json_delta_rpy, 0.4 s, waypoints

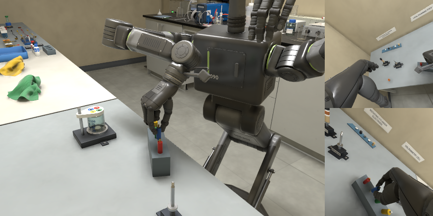R 479 -5 116, 0 -1 -100, 94 -33 0, 1, tips 15 35 124, 16 58 125, 7 44 68, -10 40 60, -21 39 55. L 417 238 408, 0 0 -100, -100 0 0, 96, tips 15 12 123, 21 -106 124, 4 -106 125, -13 -107 122, -28 -104 102. Base. Camera 1008 434 504, -71 -57 -42, -62 78 -1

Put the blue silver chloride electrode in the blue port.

{"right": {"position": {"x": 1.8, "y": -30.9, "z": 65.2}, "rotation": {"roll": 0.0, "pitch": 0.1, "yaw": 0.0}, "grip": 0.00, "thumb": {"thumb_x": 1.1, "thumb_y": 12.1, "thumb_z": -4.4}, "index": {"index_x": 2.0, "index_y": -13.6, "index_z": -4.9}, "middle": {"middle_x": 0.0, "middle_y": 0.0, "middle_z": -4.0}, "ring": {"ring_x": 0.0, "ring_y": 1.1, "ring_z": -2.8}, "little": {"little_x": -0.1, "little_y": 0.5, "little_z": -2.2}}, "left": {"position": {"x": -0.6, "y": 0.6, "z": 0.1}}, "base": {"forward": 0.0, "left": 0.1, "turn_left": 0.0}}
